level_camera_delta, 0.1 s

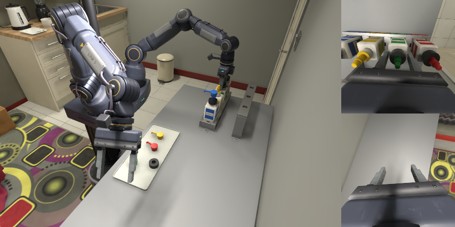R -142 456 322, -9 79 -61, -99 0 14, 72. L 287 569 987, 0 100 0, 48 0 88, 54. Base. Camera 722, 0 62 79, 100 0 0

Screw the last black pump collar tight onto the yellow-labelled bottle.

R500500500 L499498499500500500500 B500500500
